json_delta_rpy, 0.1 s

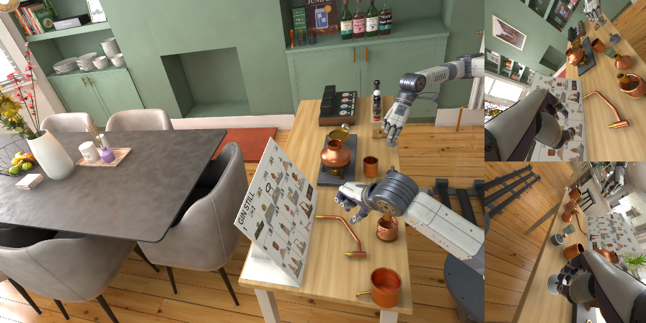R 447 -235 84, 26 -8 -96, 27 96 0, 4, tips 16 37 124, 24 55 125, 6 57 125, -10 40 60, -21 40 54. L 582 324 212, 35 0 -94, -38 91 -14, 14, tips 15 -26 124, 16 -67 126, 6 -44 74, -10 -40 66, -21 -39 59. Base. Camera 542 976 899, 36 -74 -58, -93 -29 -21

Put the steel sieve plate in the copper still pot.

{"right": {"position": {"x": 7.4, "y": 5.0, "z": 20.7}, "grip": 0.00, "thumb": {"thumb_x": -1.9, "thumb_y": -0.5, "thumb_z": 0.7}, "ring": {"ring_x": 0.1, "ring_y": 1.0, "ring_z": -1.7}, "little": {"little_x": -0.1, "little_y": 0.5, "little_z": -1.3}}}
